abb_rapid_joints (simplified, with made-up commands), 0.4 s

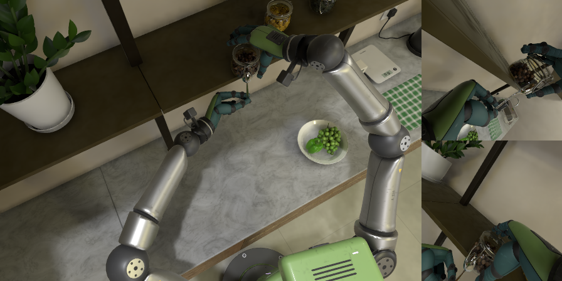R joints 132 22 -77 56 95 -71 19, 617 -70 1571, 39 26 -89, 80 38 46, 96, tips 15 -12 123, 21 105 124, 4 106 125, -12 107 122, -27 101 104. L joints 139 30 -126 91 -139 -18 6, 569 -55 1452, -18 -98 0, -97 18 15, 0, tips 14 -39 124, 24 -52 126, 6 -53 124, -10 -43 56, -22 -42 51. Camera 148 189 2173, 42 -12 -90, -38 -93 -5
T_ROB_R: MoveAbsJ [131.8,21.9,-77.5,56.5,94.8,-70.7,19.0], v10, fine, tool0;
T_ROB_R: g_MoveTo 96.0;
T_ROB_R: Set_thumb [15.0,-12.2,123.0];
T_ROB_R: Set_index [21.0,105.3,124.3];
T_ROB_R: Set_middle [3.6,106.2,125.5];
T_ROB_R: Set_ring [-12.4,106.9,121.6];
T_ROB_R: Set_little [-27.2,101.0,104.0];
T_ROB_L: MoveAbsJ [139.5,29.6,-125.8,91.5,-138.6,-17.7,5.6], v10, fine, tool0;
T_ROB_L: g_MoveTo 0.0;
T_ROB_L: Set_thumb [14.2,-39.1,124.1];
T_ROB_L: Set_index [23.6,-51.6,125.9];
T_ROB_L: Set_middle [5.8,-52.8,124.2];
T_ROB_L: Set_ring [-9.8,-43.3,55.6];
T_ROB_L: Set_little [-22.0,-41.5,51.0];

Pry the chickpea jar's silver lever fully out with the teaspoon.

T_ROB_R: Set_thumb [15.1,-12.2,123.4];
T_ROB_R: Set_index [21.0,105.5,124.6];
T_ROB_R: Set_middle [3.7,106.4,125.5];
T_ROB_R: Set_ring [-12.3,106.1,121.6];
T_ROB_R: Set_little [-28.1,103.6,102.5];
T_ROB_L: MoveAbsJ [149.4,25.3,-136.8,91.7,-138.5,-24.9,19.2], v150, fine, tool0;
T_ROB_L: g_MoveTo 0.3;
T_ROB_L: Set_thumb [14.1,-55.3,118.1];
T_ROB_L: Set_index [21.8,-44.3,123.1];
T_ROB_L: Set_middle [5.8,-44.2,119.3];
T_ROB_L: Set_ring [-9.9,-43.4,55.3];
T_ROB_L: Set_little [-21.5,-40.9,51.1];
